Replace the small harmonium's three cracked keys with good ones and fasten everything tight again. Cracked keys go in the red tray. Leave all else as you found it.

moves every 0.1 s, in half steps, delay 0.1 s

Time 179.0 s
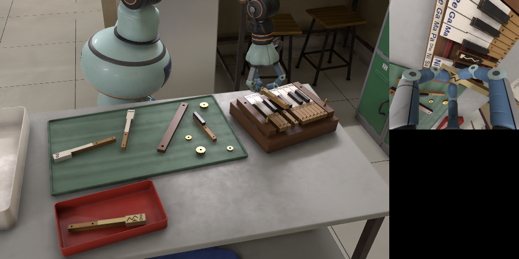C540 R554683511509598483525481405020t500483630i517507632m482507632e505561568

R432504424503536494500
R428508423503538494500
R430510424505536495500
R430512424505536495500
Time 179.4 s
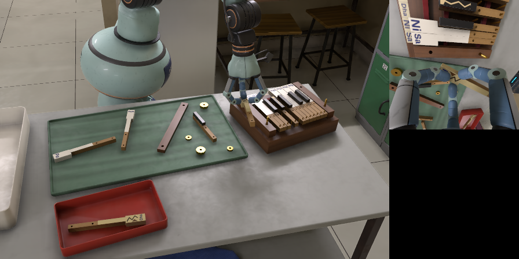C540 R538683494509598484497484401020t500483630i517507632m482507632e500562560

R430512424505538495500
R430512422505538495500
R428512421505536497500
R430512424505536497500
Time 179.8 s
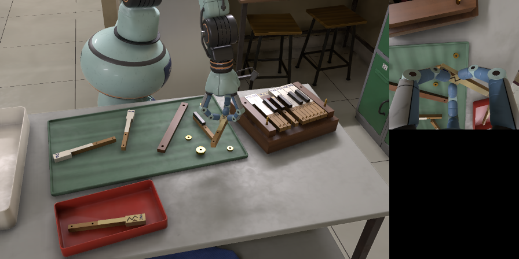C540 R522686477509599486469489406020t500483630i517507632m482507632e495566549

R432512424503536496500
R432512424503536496500
R430510424505536495500
R428510423505538495500
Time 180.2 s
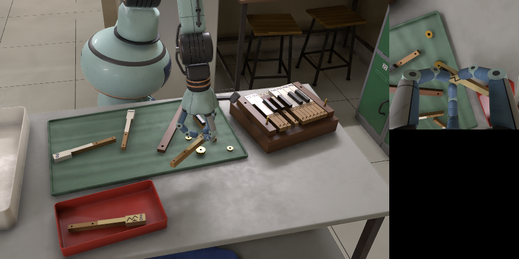C540 R507688461509599487444494417020t500483630i517507632m482507632e489573537

R430512424505538497500
R432512424505536497500
R430512422503536496500
R430512422503536496500
